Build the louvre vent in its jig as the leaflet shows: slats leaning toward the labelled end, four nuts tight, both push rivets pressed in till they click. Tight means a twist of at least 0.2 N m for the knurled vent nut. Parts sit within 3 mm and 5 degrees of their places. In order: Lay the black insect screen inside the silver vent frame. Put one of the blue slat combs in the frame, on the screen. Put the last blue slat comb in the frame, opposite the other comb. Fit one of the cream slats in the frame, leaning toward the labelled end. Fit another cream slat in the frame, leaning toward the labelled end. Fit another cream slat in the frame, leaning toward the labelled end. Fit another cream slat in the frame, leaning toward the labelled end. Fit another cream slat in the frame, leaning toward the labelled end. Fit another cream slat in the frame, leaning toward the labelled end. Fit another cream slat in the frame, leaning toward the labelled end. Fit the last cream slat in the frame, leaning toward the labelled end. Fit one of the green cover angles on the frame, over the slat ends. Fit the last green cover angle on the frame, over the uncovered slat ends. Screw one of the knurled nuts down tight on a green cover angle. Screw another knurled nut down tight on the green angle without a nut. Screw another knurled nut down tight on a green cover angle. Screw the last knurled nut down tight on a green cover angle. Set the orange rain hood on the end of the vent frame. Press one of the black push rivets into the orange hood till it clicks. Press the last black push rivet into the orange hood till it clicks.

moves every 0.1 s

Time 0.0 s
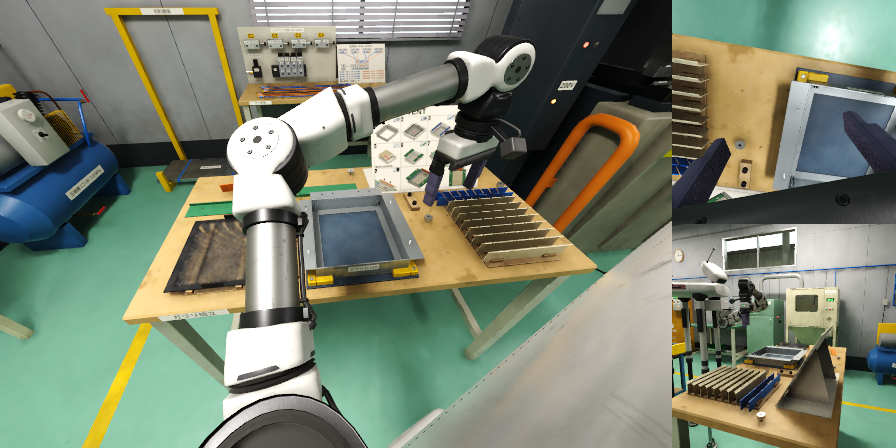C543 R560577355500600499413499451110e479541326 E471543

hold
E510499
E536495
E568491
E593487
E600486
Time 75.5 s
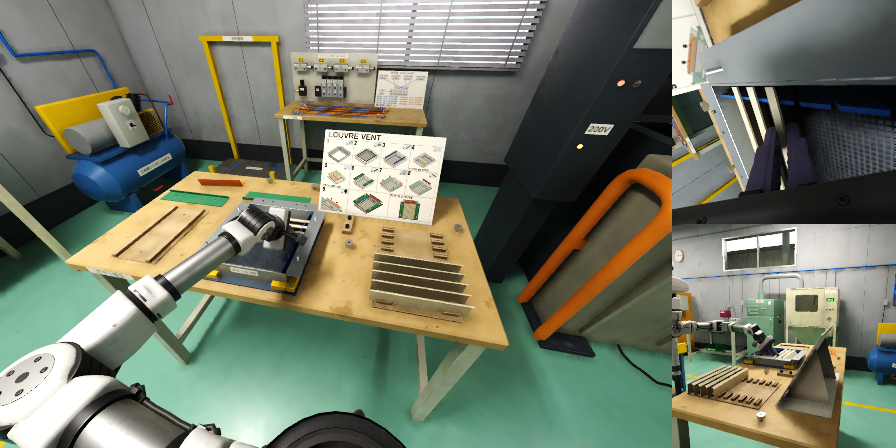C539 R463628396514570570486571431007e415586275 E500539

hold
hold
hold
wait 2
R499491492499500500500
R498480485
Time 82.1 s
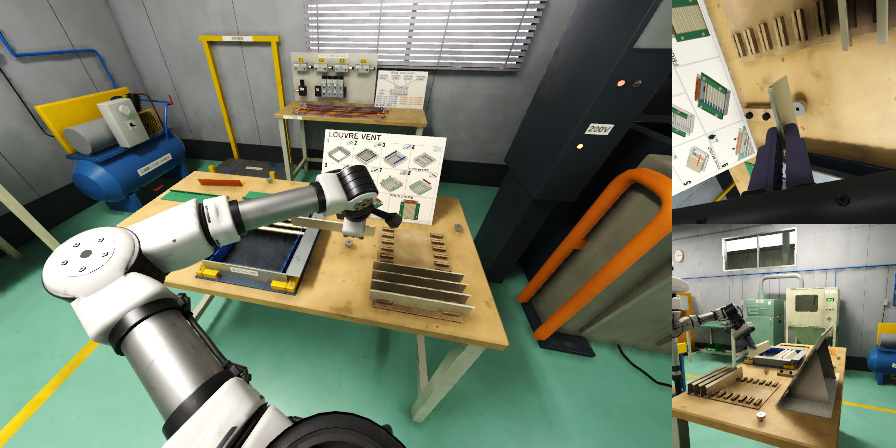C539 R511605377509583555483556419005e429560297 E500539

R432500514508500499500
R431499514508500499500
R431499514507499499500
R434500514507499500500
R442503512507500500500
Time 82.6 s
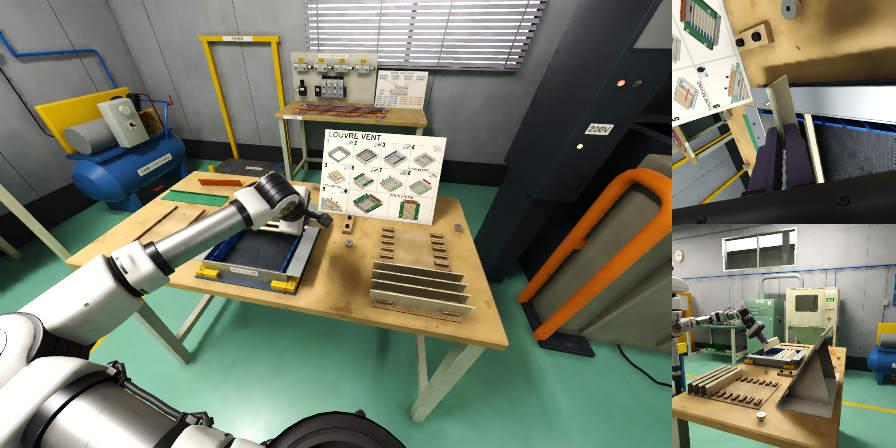C539 R476605384510575565484566427005e415571274 E500539

R452507510506500500500
R469513506
R485517503
R496513501
hold
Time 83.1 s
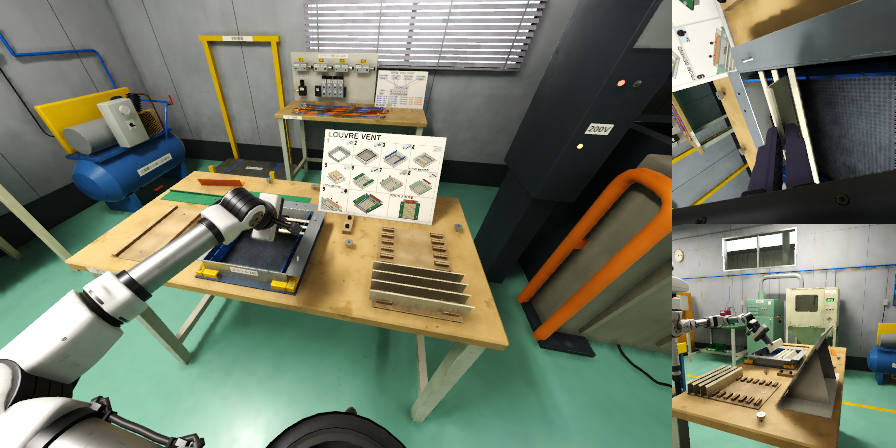C539 R462611387511571569484570430005e413578267 E500539

hold
hold
R500500500501500500500
hold
hold
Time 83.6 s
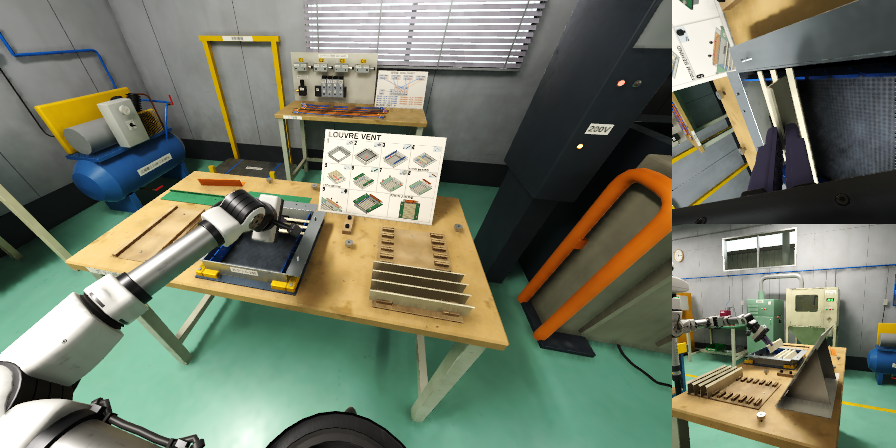C539 R461612387511571570485571431005e413578267 E500539

hold
R500508500
R500516500
R501517500
R502512499
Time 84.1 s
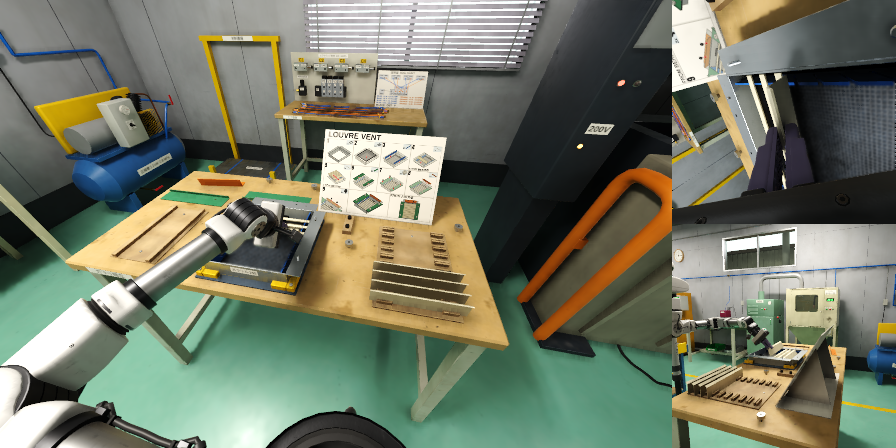C539 R462617387511571570485571431005e413581267 E500539

R501509497499500499500
R499508495499501497500
R497509493
R498510492
R499512495
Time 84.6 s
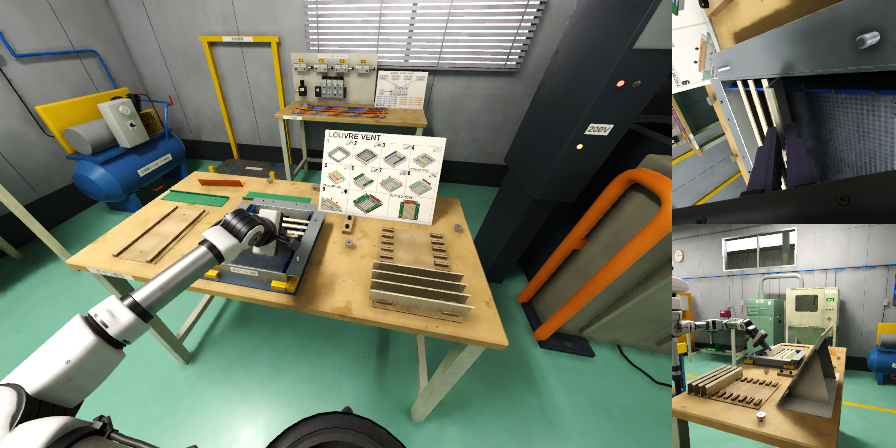C539 R461621384513570570486572432007e412585263 E500539

R500513502
R501513509
R502514511
R503514512
R503514513
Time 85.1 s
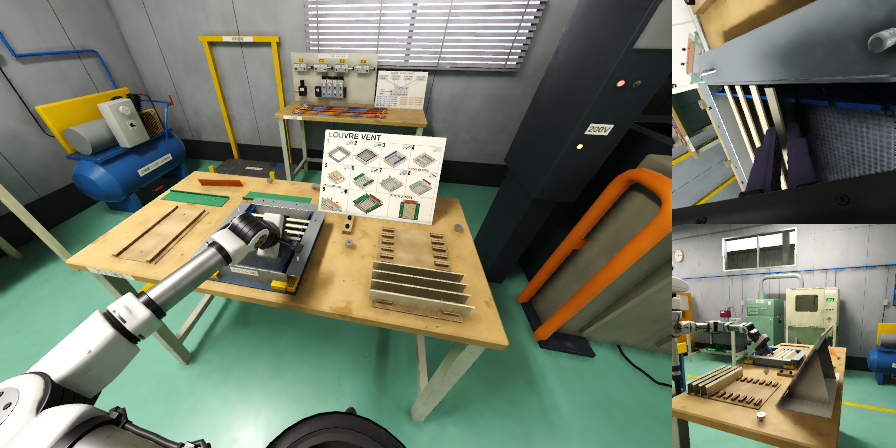C539 R462627388513571570486571431007e413587267 E500539

R502510509
hold
hold
R501501502499500500510
R501501502499500500506
hold
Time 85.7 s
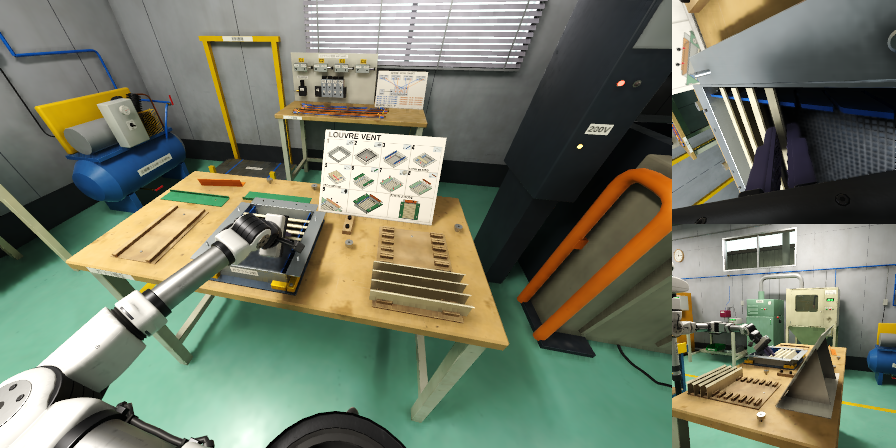C539 R462628390513571569486571430007e414588269 E500539

hold
hold
hold
hold
hold
R498491491
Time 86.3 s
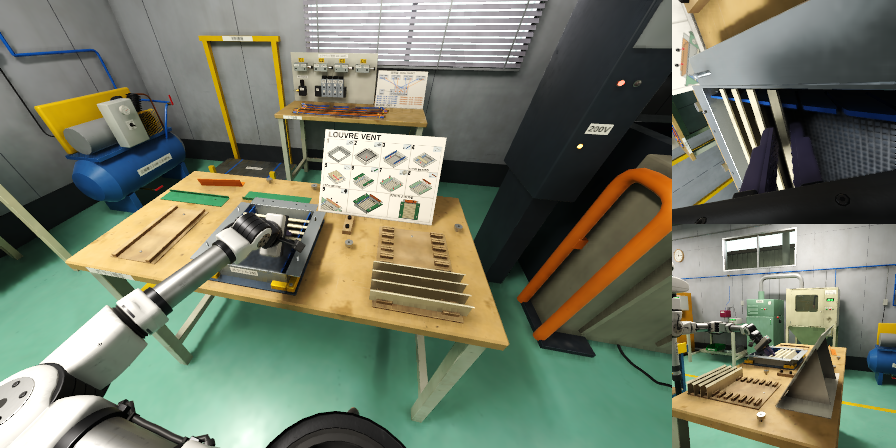C539 R462629390513571569486570430013e414588270 E500539

R497479483
R497463482
R504456486499500500505
R526463486497500501500
R549478483495500501500
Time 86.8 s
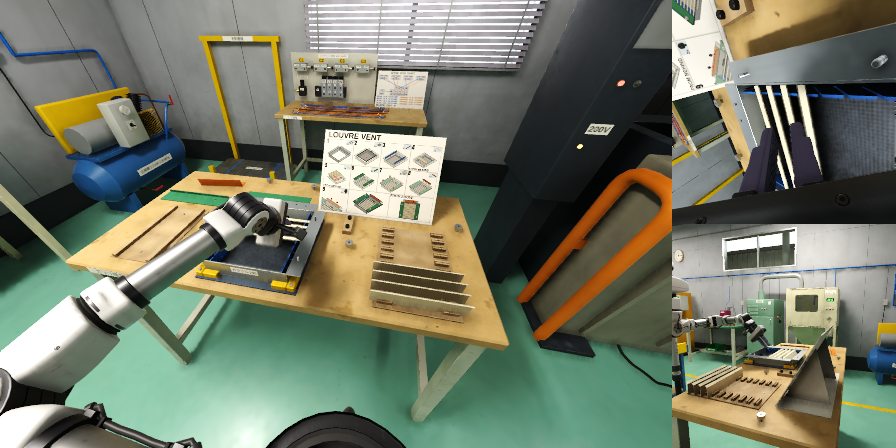C539 R465612382513572568486569429014e413578265 E500539

R565492481493500501500
R568499481493500501500
R569502480493500501500
R569503480493501501500
R569503480492501501500e529485552
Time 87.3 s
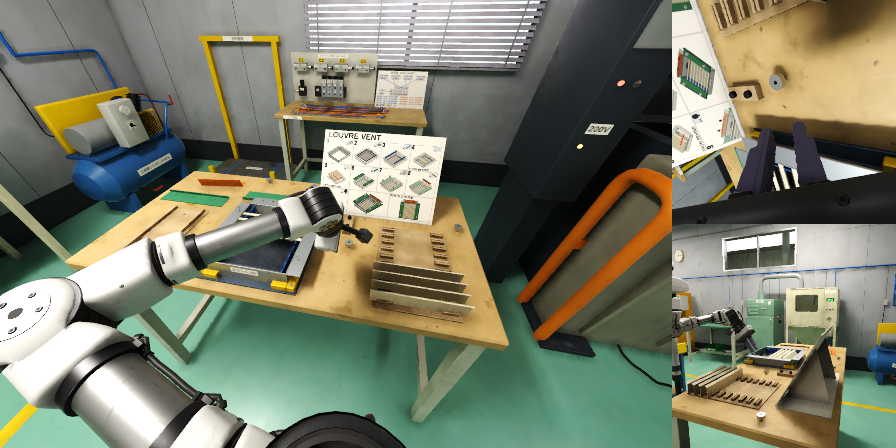C539 R503610371511581558484559421019e420566285 E500539

R569503481492500501500
R569503480493500502500
R569502480493500502500
R569502480492500501500
R569502480492500501500
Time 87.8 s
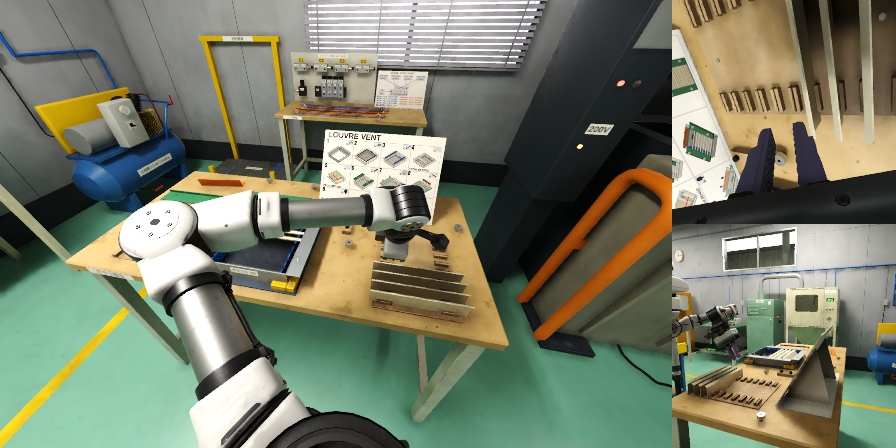C539 R539612361508588546483547413019e443558312 E500539

R569502480493501501500
R567502480493501501500
R560505482494500501500
R550508485495500501500
R532514491496500500500
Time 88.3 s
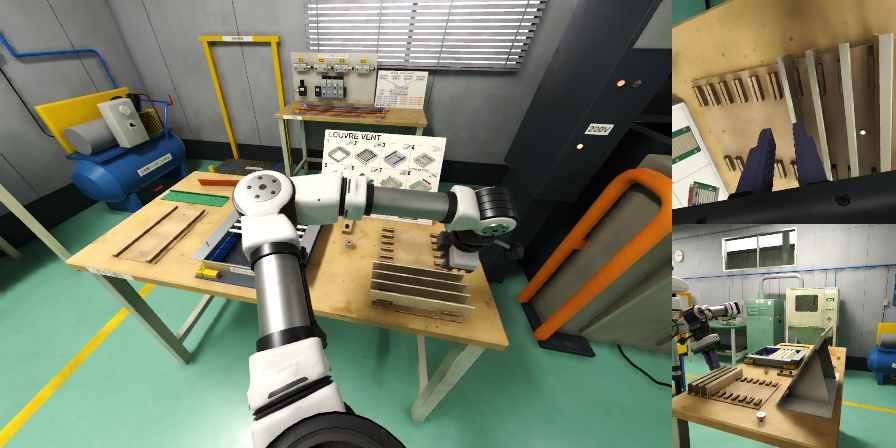C539 R570615352506593536482537409019e474555329 E500539

R515519496
R504514499
hold
hold
R500500500
hold
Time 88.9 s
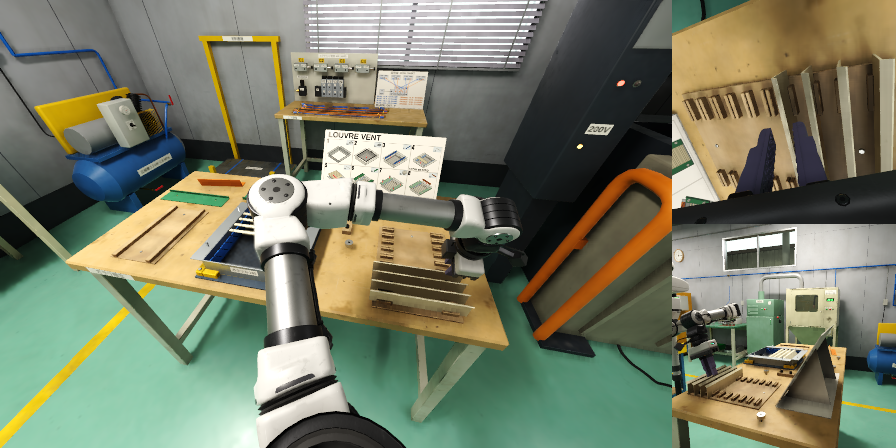C539 R572619352506593535482536408019e478558331 E500539

hold
R500508503
R501516507499501500500
R502519508
R502516506499500500500e503511503
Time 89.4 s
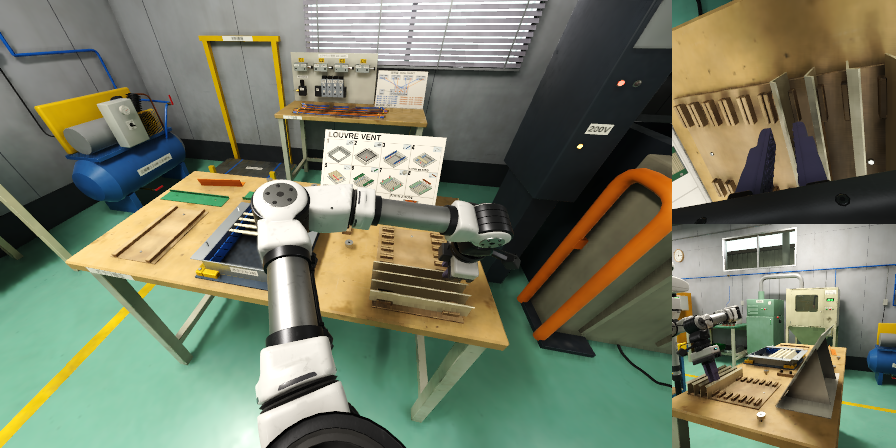C539 R572625354507594534481535408019e479561332 E500539

R501514505e502511503
R500512504
R500507503
R500503501
hold
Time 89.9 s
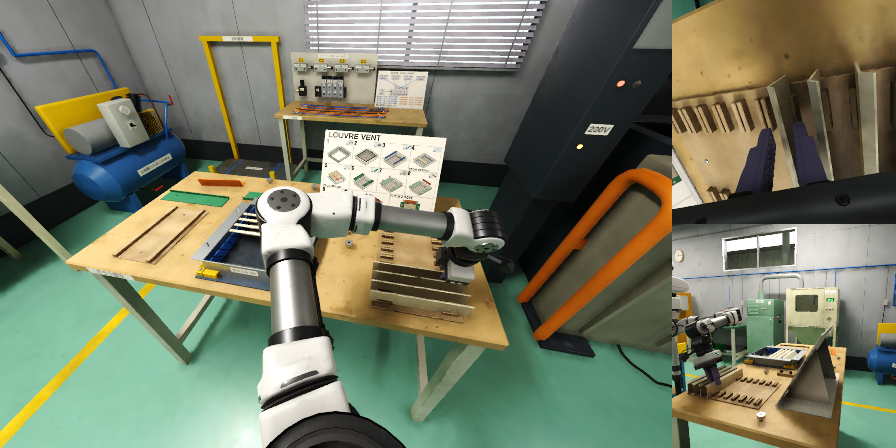C539 R572629356507594534481535408019e479564333 E500539

R500500500500500501481
hold
R500500500500500500500
hold
hold
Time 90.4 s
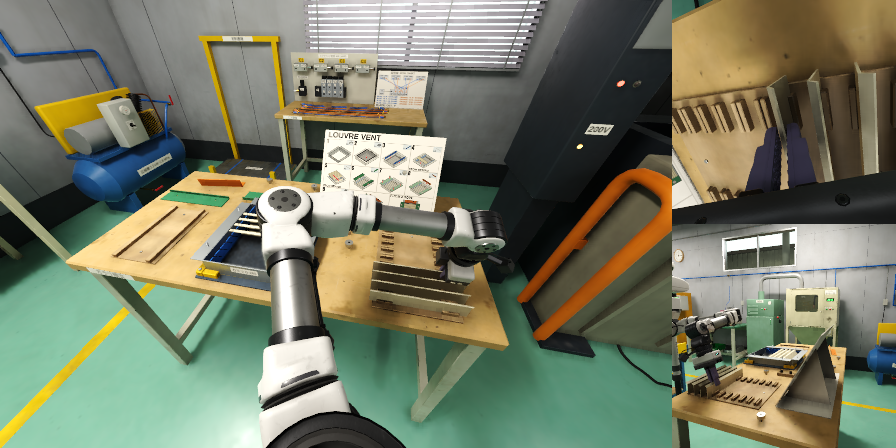C539 R572629356506594534481534408006e479564333 E500539

hold
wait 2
R500493500
R500486500
R500477500
R499469500
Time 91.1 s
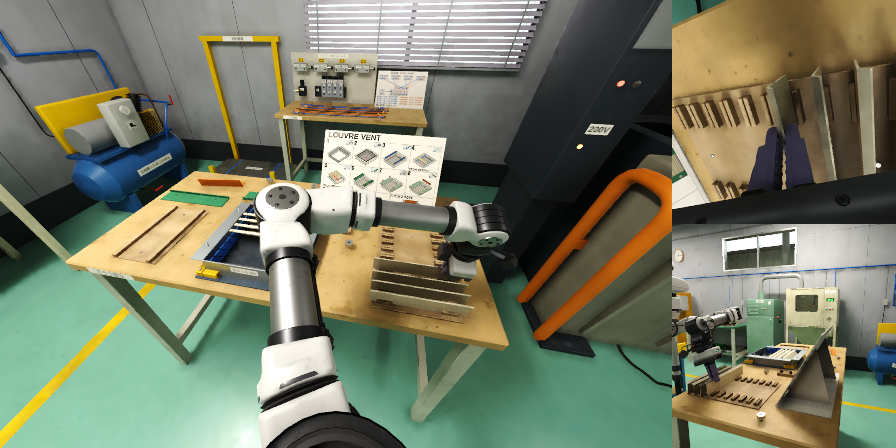C539 R572624356506594534481534408005e479562332 E500539

R494458501
R485451503502500500500
R465462508504500500500
R445480512506500500500
R434494515507500499500e437505471
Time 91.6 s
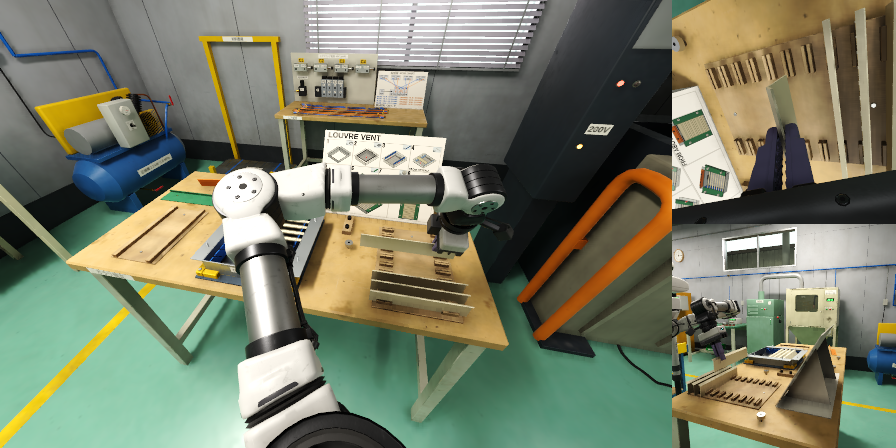C539 R559606359507592539481539410005e465553325 E500539

R431499516507500499500
R432501515507499499500
R432500515507499500500
R432500515508500500500
R431500515508500500500
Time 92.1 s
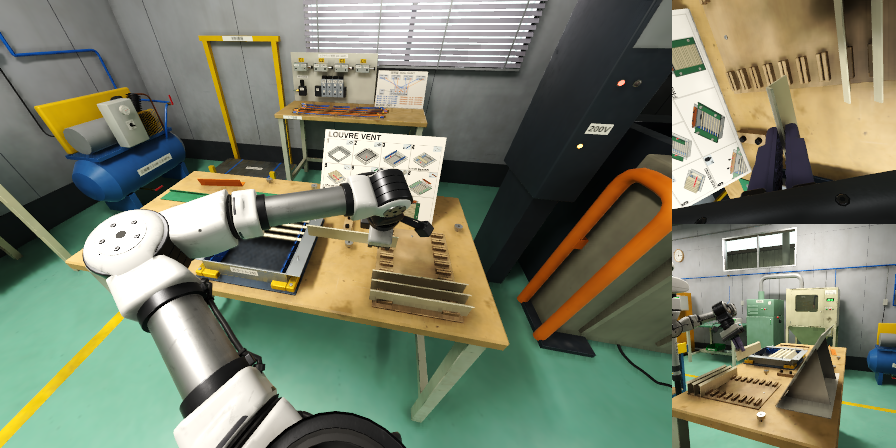C539 R524605366509586550482551416005e435559304 E500539

R431500515508499499500
R432500514507499499500
R432500515507500499500
R432500515508500500500
R432500515508499500500
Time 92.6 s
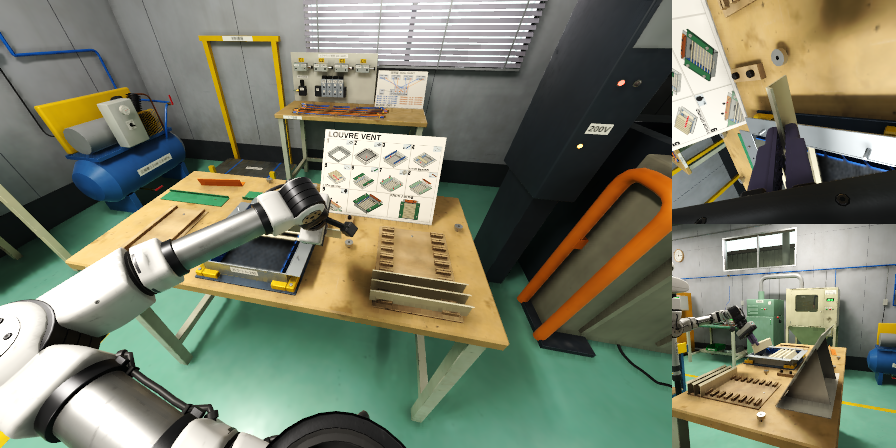C539 R488605374510578562483562424005e417570277 E500539

R434500514507499499500e485525458
R441502512506500499500
R452506510505500500500
R470513506504499500500
R485517503
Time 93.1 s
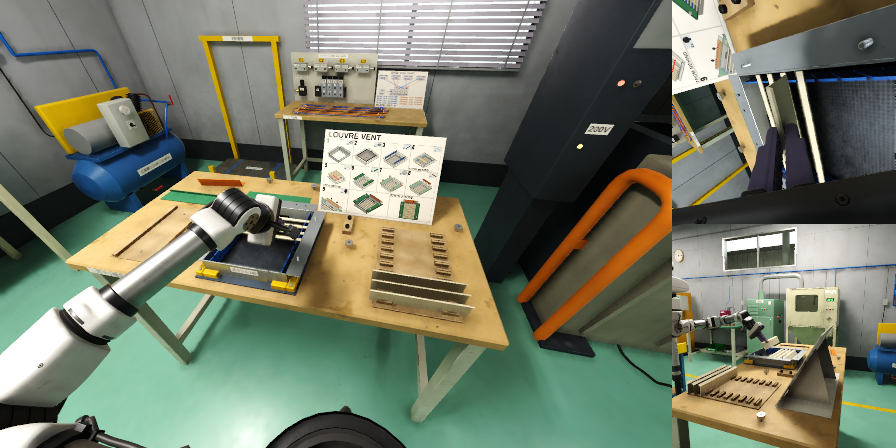C539 R462607379511572569484570430005e412581261 E500539

R495513501
hold
R501501500
hold
hold
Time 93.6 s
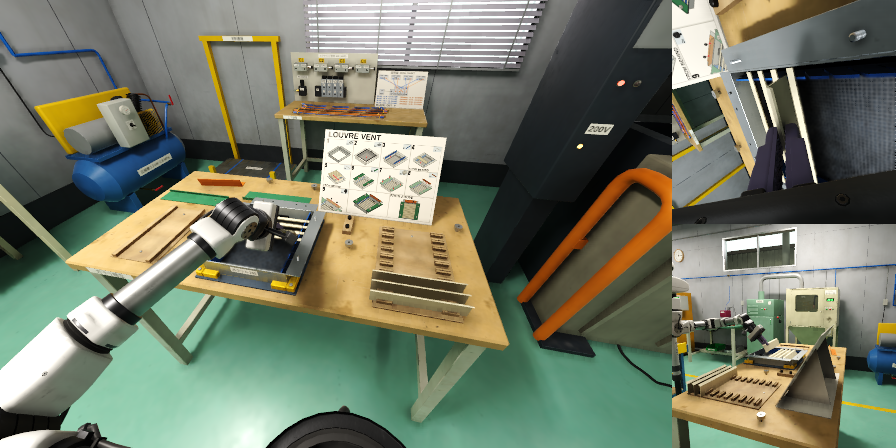C539 R460612379511571570485570431005e412583260 E500539

hold
R500508500
R500516500500500501500
R501517499
R502511498
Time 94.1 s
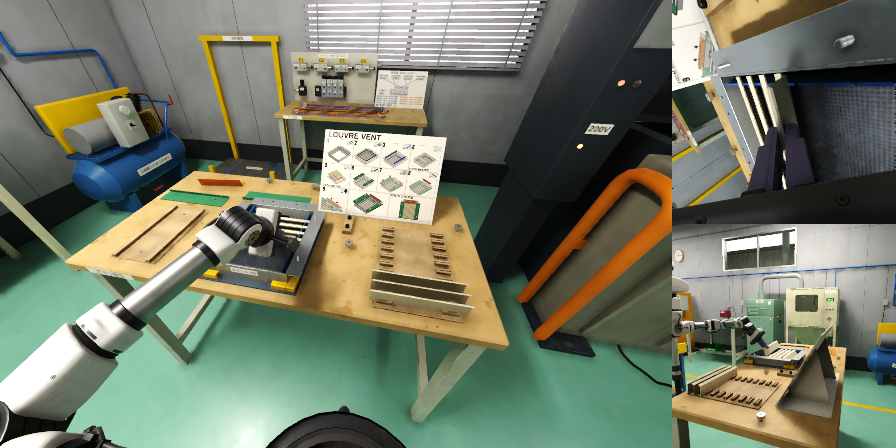C539 R460617379510571570485570430005e412585260 E500539

R501509497500501499500
R498508496500501497500
R497509493
R497509491
R499512495
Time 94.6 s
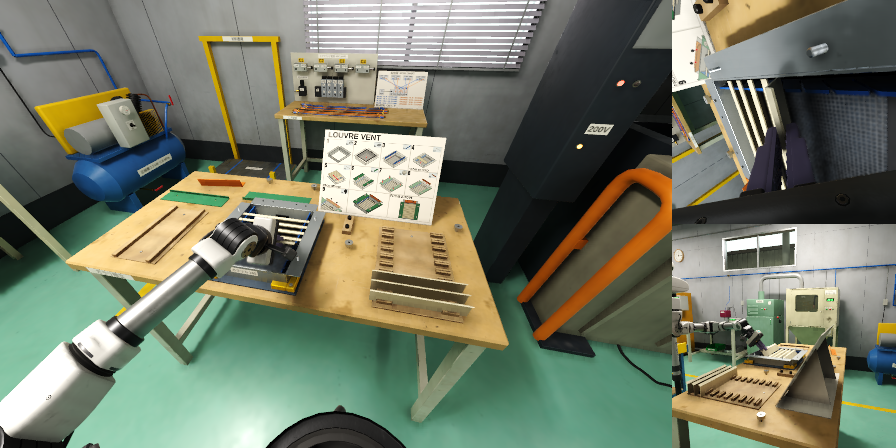C539 R460620377513570571486572432006e411590256 E500539

R500513502
R501513509498500500500
R502513511
R503514512
R503513512
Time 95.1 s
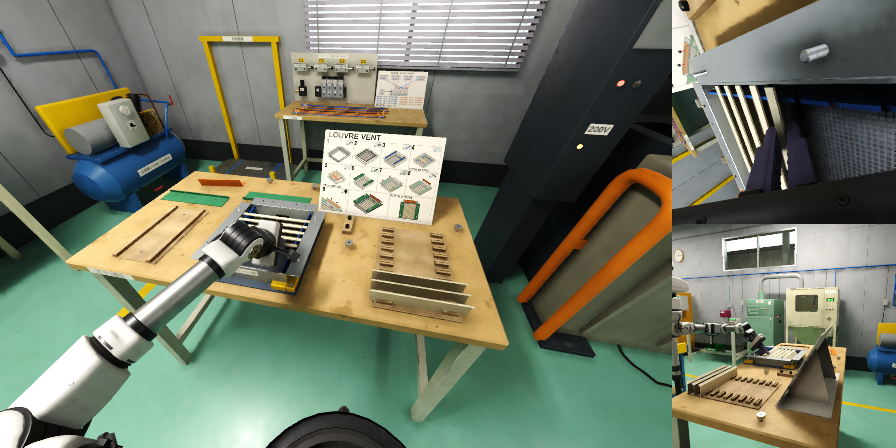C539 R461627381513570570486571431007e412592260 E500539

R502509509
hold
hold
R500500500
hold
hold
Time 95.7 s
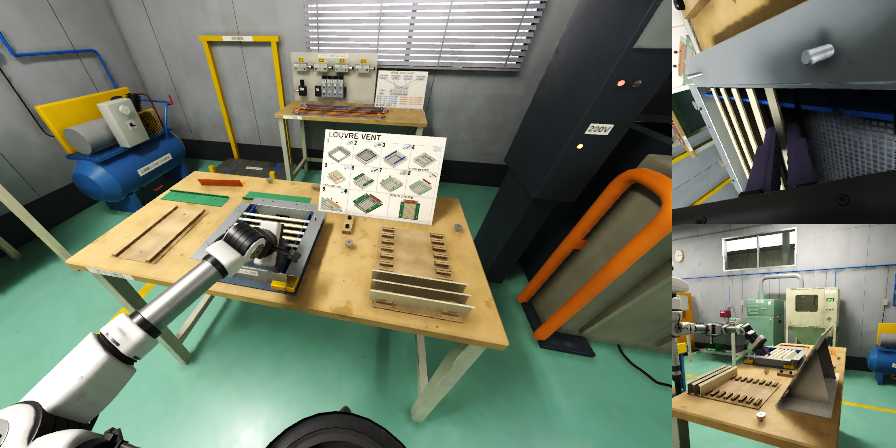C539 R461628382513571570486571431007e413593261 E500539

hold
R500500500500500500510
R500500500500500500506
hold
hold
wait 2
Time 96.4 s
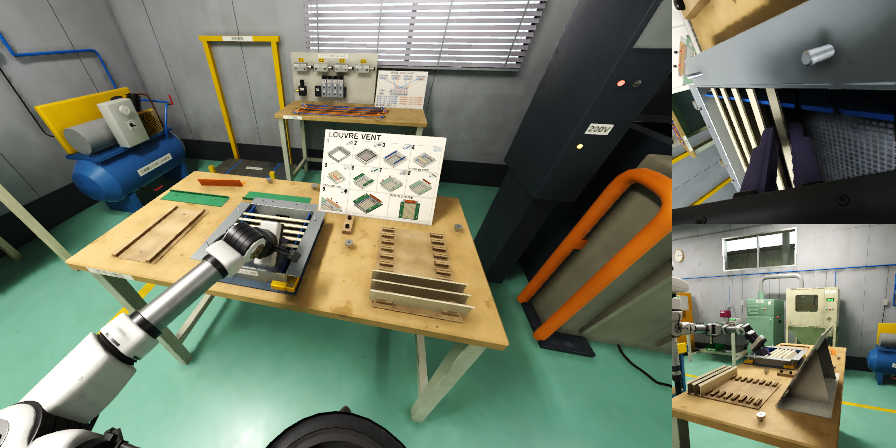C539 R461628382513571570486571431013e412593261 E500539

R499491492
R497480485
R498464484499500500500
R504456487499500500505
R526463486497500501500
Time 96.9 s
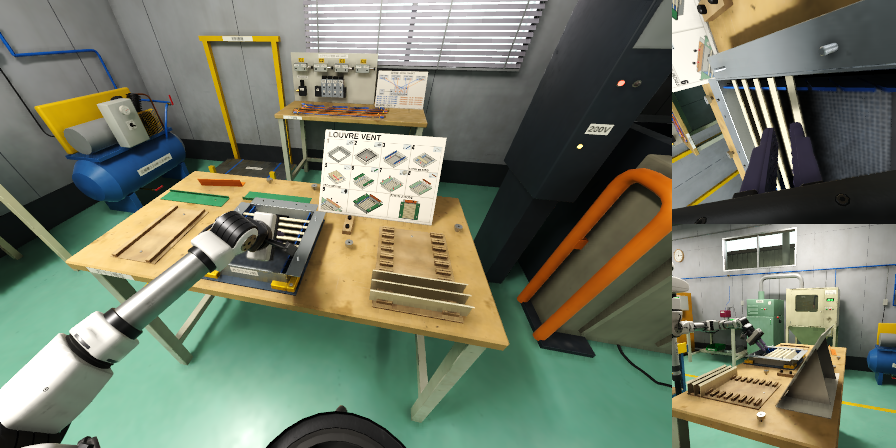C539 R460618377513571569486570430013e411585257 E500539

R550478482495500501500
R565492481493501501500
R568499480493501501500
R568503480492500501500
R569503480492500501500
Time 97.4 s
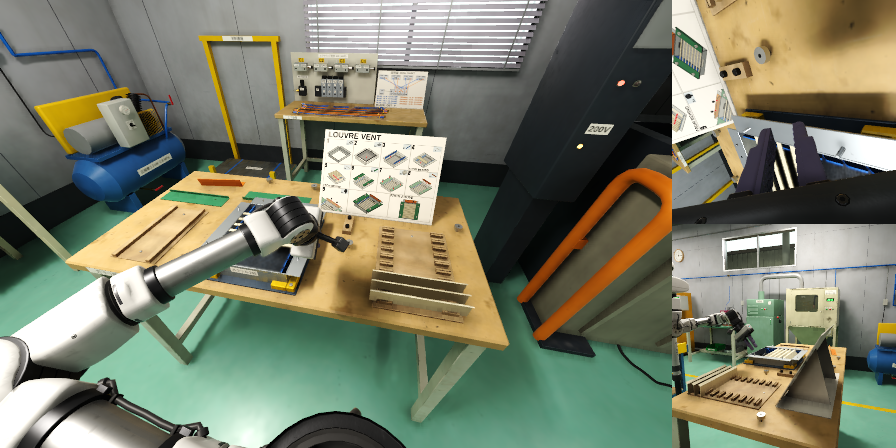C539 R488610368512578562484563424018e415572274 E500539

R569503480493500501500
R569502480493500502500
R569502480492500501500
R569503480492501501500
R569503480493501501500
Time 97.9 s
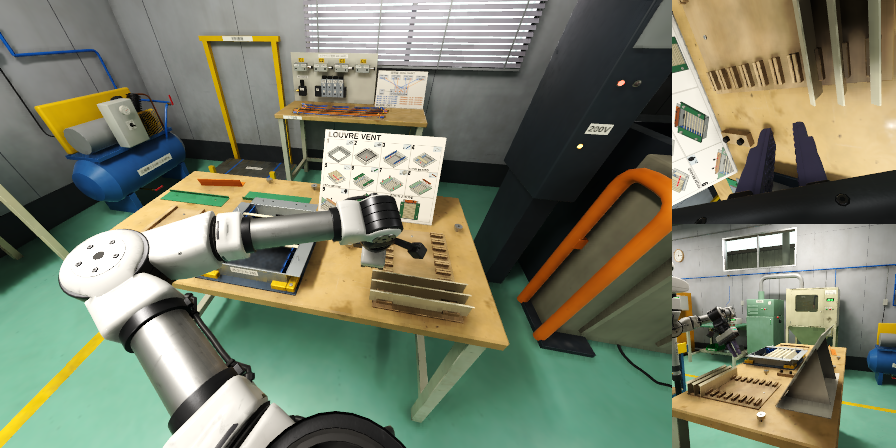C539 R527611356509586549483550415018e434561305 E500539

R569503480493500501500e561489552
R569502479493500501500e566493547
R567503480493500501500
R560504482493501501500
R550508485494501501500
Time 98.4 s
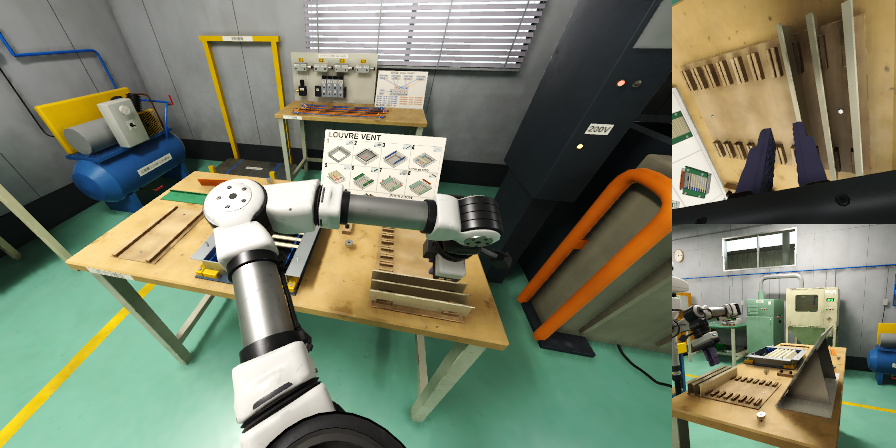C539 R561613347507592538482539410018e467557327 E500539

R532514490
R515519495499500500500
R504514499
hold
hold
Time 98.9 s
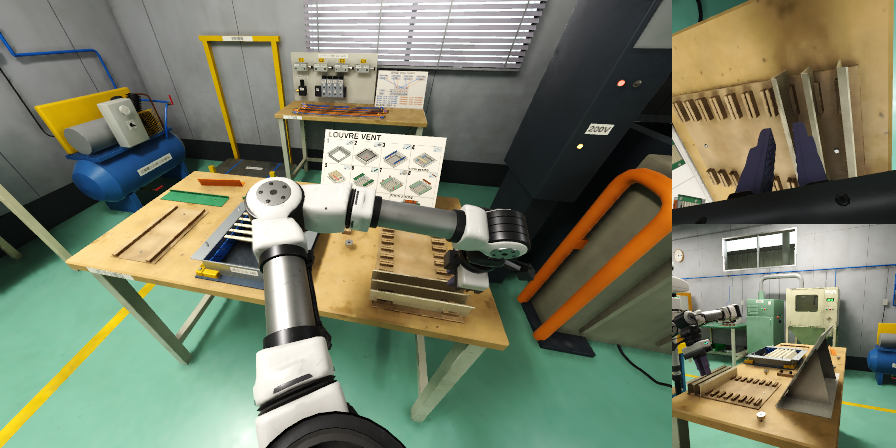C539 R570619344506593536481536409018e477559331 E500539

hold
hold
R500508503499500500500
R501516506498500500500
R502519507
R501516507499500500500
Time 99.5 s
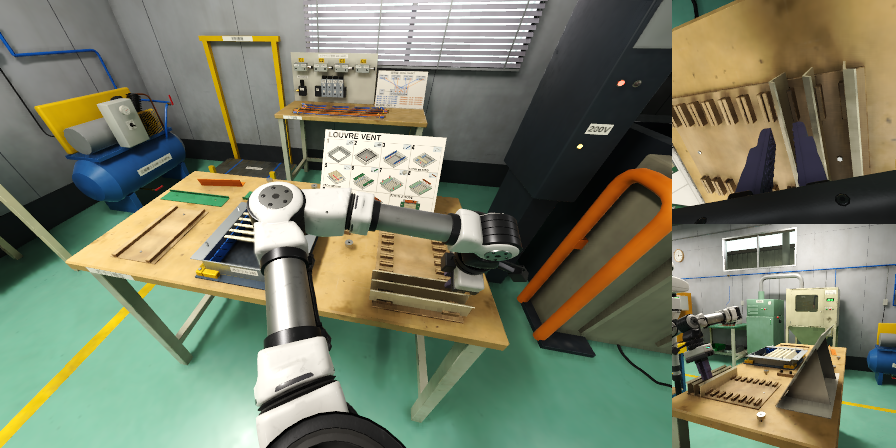C539 R571624346506594534481535408018e477562332 E500539

R501513505
R501511504
R501507503
R500503501
hold
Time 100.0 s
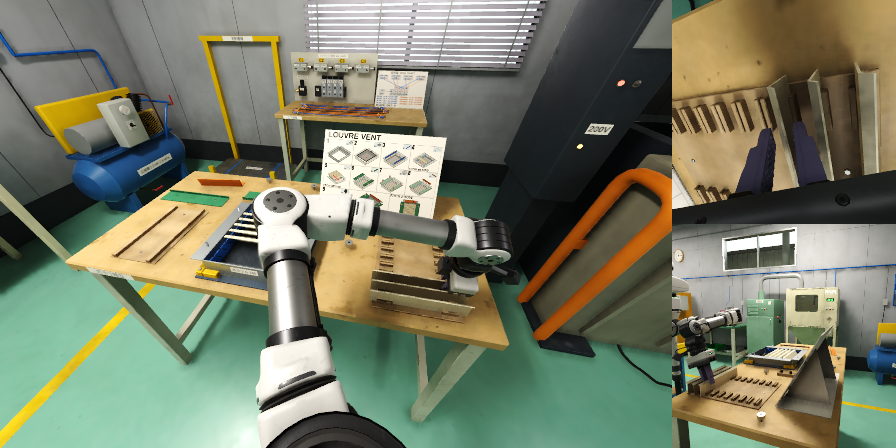C539 R571629348506594533481534408018e478564332 E500539

R500500500500500500481
hold
hold
hold
hold
hold
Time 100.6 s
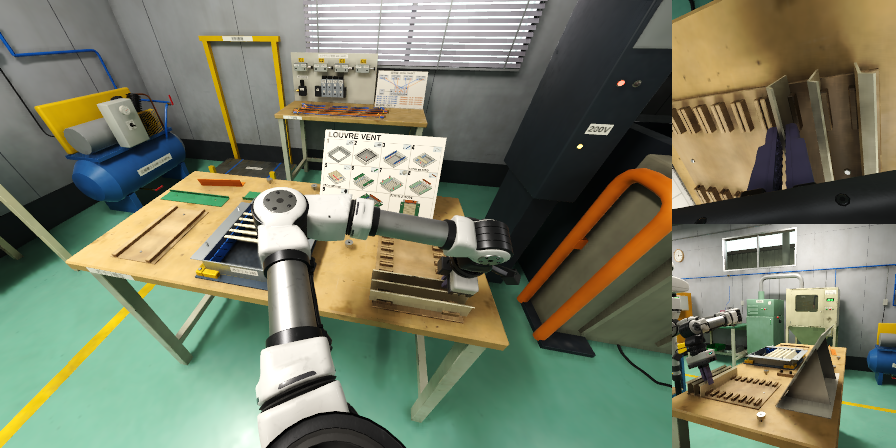C539 R571629348506594533481534408005e478565332 E500539

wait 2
R500494500
R500486500
R500477500
R499469500
R494458501501500500500
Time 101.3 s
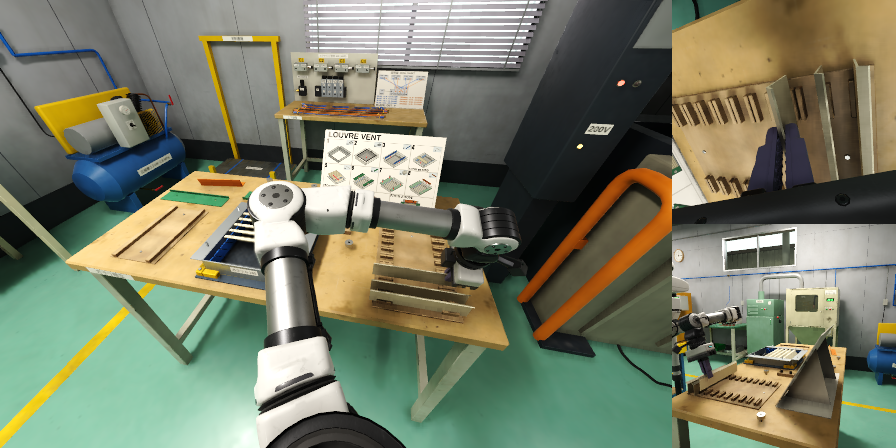C539 R571621348507594533481534408005e477560331 E500539

R485451503502500500500
R464462508504500500500e464487483
R444481513506500500500
R434495516507500499500
R432498516507500499500
